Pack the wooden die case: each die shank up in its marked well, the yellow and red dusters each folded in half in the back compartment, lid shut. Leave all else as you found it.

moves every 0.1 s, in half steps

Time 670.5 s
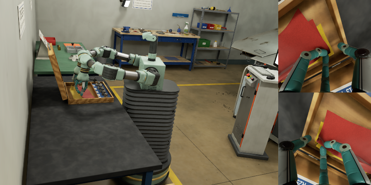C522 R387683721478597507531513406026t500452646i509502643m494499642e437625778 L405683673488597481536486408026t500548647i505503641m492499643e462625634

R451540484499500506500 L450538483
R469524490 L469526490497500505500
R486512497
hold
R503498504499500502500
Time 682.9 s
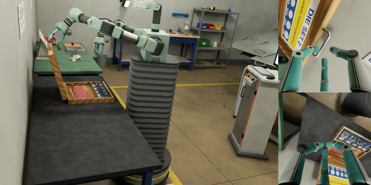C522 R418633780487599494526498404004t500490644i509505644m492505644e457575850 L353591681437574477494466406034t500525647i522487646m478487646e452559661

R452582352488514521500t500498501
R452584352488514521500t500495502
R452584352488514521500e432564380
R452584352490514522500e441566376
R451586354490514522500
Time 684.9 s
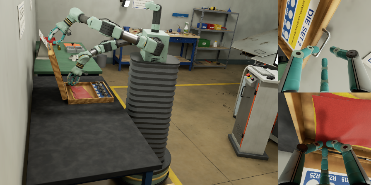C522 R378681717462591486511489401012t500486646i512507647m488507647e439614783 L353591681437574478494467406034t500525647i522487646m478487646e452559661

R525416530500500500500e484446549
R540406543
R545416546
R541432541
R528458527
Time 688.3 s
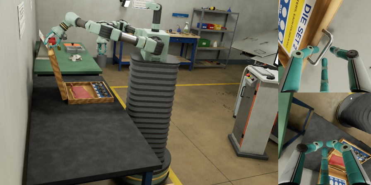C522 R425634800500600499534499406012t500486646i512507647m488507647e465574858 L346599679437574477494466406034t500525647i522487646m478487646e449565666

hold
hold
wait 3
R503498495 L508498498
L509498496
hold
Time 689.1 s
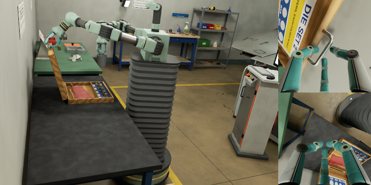C522 R425634800500600499534499406012t500486646i512507647m488507647e465574858 L347599679437574477494466406034t500525647i521487646m478487646e449565666

R502496497
hold
hold
Lt500495500i494504500m507504500
Li491506500m509506500
Lt500495500i492505500
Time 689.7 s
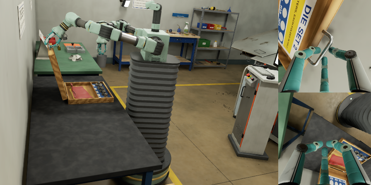C522 R425634800500600499534499406012t500486646i512507647m488507647e465574858 L347599679437574477494466406022t500521647i516491647m484491647e449565665

Lt500495500i496503500m504503500
Lt500495500i498501500m502501500
Lt500495497i493504496m507504496
Lt500490494i484509491m515508491
Lt500488492i481511487m518510488
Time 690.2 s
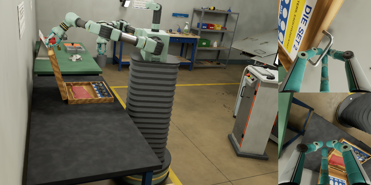C522 R424634800500600499534499406012t500486646i512507647m488507647e465574858 L347599679437574477494466406005t500511643i511494645m493497643e449565665

L513492501t500491495m513507491
L529486505501500498500t500498499i488507493m506502497
L554478514502500497500t500500501i493504496m502501499
L581472522504500493500t500498500i491505495m504503498
L606470531503500490500t500496499i489506493m507504496
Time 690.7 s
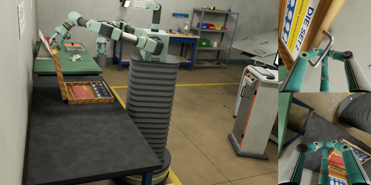C522 R424634800500600499534499406012t500486646i512507647m488507647e465574858 L354598682439576478493468406000t500510643i509495644m496498642e451563660

L607474530503500490500t500495497i488507492m508504495
L576482519t500505504i504497502m492495505
Li505497503
L515494502
Li502499501
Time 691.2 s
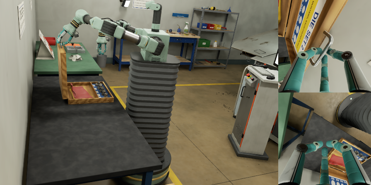C522 R425633800500600499534499406012t500486646i512507647m488507647e465574858 L365595685441578479492469405013t500514647i514492647m489493646e455558653

Li501500500
L504498497500500500500i500501500
L515498502501500498500i499501499
L535498508502500497500
L568498522502500492500
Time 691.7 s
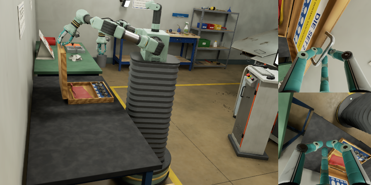C522 R424634800500600499534499406012t500486646i512507647m488507647e465574858 L368595686442579479492469405013t500515647i513493647m487493647e455557653

L602500534503500490500i499500500
L628506541504500489500
L639512545505500487500
L640520544505498487500t500499499
L638530545506498485500
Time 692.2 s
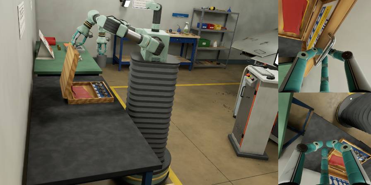C522 R425633800500600499534499406012t500486646i512507647m488507647e465574858 L392598695448583481490473404013t500515647i513493647m487493647e459553647

L634542543504500484500
L630550542504500484500
L627558539503500486500
L625566539505500487500
L621574538505500487500
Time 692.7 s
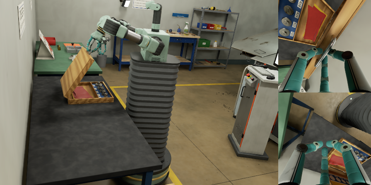C522 R425634800500600499534499406012t500486646i512507647m488507647e465574858 L417609705456588484488476404013t500514646i513493647m488493647e460554645

L617582537506500485500
L609590535506500485500
L603596532504500484500
L597604531504500484500
L590610527505500487500i499501499
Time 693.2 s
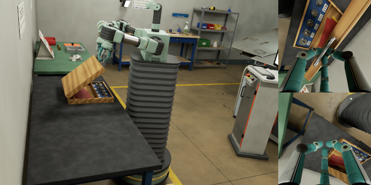C522 R425634800500600499534499406012t500486646i512507647m488507647e465574858 L438628712465593487486481403013t500514646i514492647m488493647e454566650

L584616526505500487500
L577620522505500487500
L569624520505500487500i498501499
L561628518505500487500
L551630515505500487500
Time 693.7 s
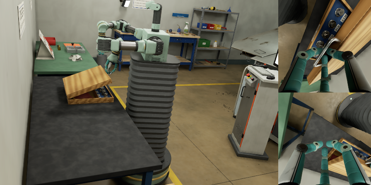C522 R425634800500600499534499406012t500486646i512507647m488507647e465574858 L452653717473596490485485402014t500514646i514492647m488493647e449586656

L543628513505500487500i497502499e505608507
L534614510504500489500e510594503
L527594506505500491500e513576498
L519570503504500493500i497502498
L513552501
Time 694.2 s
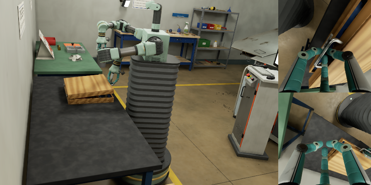C522 R425634800500600499534499406012t500486646i512507647m488507647e464574858 L458674719480598492484489402013t500514646i513493647m488493647e451604658

L509538500502500497500
L507528499
L504520500501500498500
L503516499
L503512499
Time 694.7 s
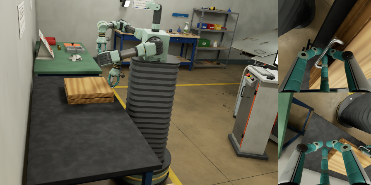C522 R425634800500600499534499406012t500486646i512507647m488507647e465574858 L459680719481598493484490402013t500514646i513493647m488493647e452609657

L502512497501500498500
L504510497i497501498
L504510497
L503506499
Li497501499
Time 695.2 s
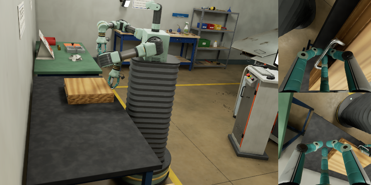C522 R425634800500600499534499406012t500486646i512507647m488507647e465574858 L459682719482598493484490402012t500514646i512493646m488493647e453611657

hold
hold
Li499500500
hold
L501496498
L500496500i500500501
hold
hold
L501498498i501500500
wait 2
Lt500506501i505497500m495497500
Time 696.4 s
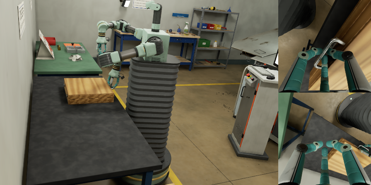C522 R425634800500600499534499406012t500486646i512507647m488507647e464574858 L458682720482598493484490402013t500514646i512493647m488493647e453611657

Lt500507501i506497500m494496500
hold
Lt500503500m495498500
Lm495499501
hold
L503492499m495499501
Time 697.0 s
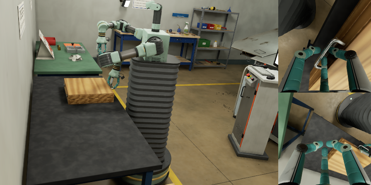C522 R425634800500600499534499406012t500486646i512507647m488507647e464574858 L459682719482598493483490402025t500521647i518490647m484489646e453611657

L504474500m495500501
L506450501m495500501
L501426498
L490408492
L473392487m501500500
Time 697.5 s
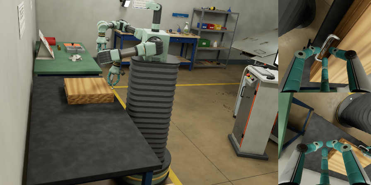C522 R424634800500600499534499406012t500486646i512507647m488507647e464574858 L458673720482598493483490402028t500521647i518490647m479489647e451605657

L461388483m502500500
L463402484
L471426486
L484456491
hold
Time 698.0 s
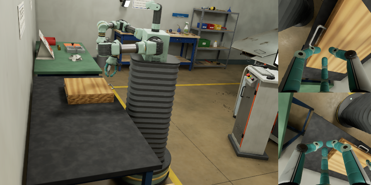C522 R425634800500600499534499406012t500486646i512507647m488507647e464574858 L452656717482598493483490402027t500521647i518490647m481489647e451592652

hold
hold
hold
hold
hold
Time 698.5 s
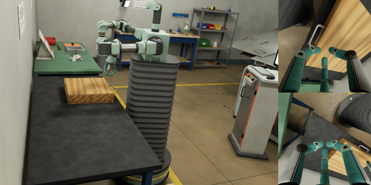C522 R425634800500600499534499406012t500486646i512507647m488507647e465574858 L451655717482598493484490402027t500521647i518490647m481489647e451591652

hold
hold
hold
hold
hold
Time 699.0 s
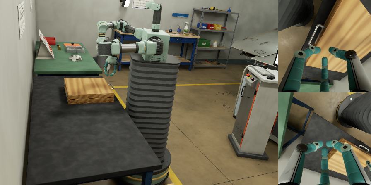C522 R425634800500600499534499406012t500486646i512507647m488507647e465574858 L451655717482598493484490402027t500521647i518490647m481489647e451591652

done
